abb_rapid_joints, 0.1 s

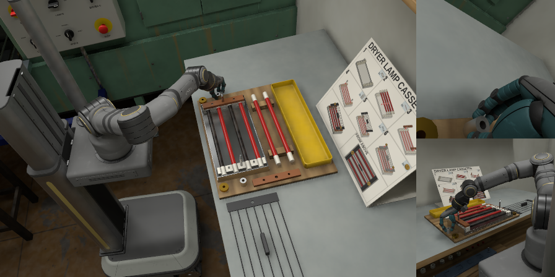R joints 53 63 84 122 -83 36 21, 444 178 32, 0 0 -100, 63 78 0, 13, tips 12 26 104, 20 52 105, 6 52 105. Torso joints 521. Base. Camera 460 -816 1009, -6 63 -78, 99 -8 -13
MoveAbsJ [53.1,63.4,84.2,122.0,-83.0,36.2,21.5], vmax, fine, tool0;
g_MoveTo 12.9;
Set_thumb [12.2,26.3,104.3];
Set_index [20.0,51.6,105.4];
Set_middle [5.8,51.9,104.8];
Set_torso [520.6];
Set_base [0.0,0.0,0.0];

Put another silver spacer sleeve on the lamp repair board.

MoveAbsJ [53.1,63.4,84.2,121.8,-82.8,36.3,21.4], vmax, fine, tool0;
g_MoveTo 0.0;
Set_thumb [12.7,31.8,103.3];
Set_index [19.5,48.1,104.9];
Set_middle [5.3,49.9,104.3];
Set_base [0.2,-0.1,0.0];
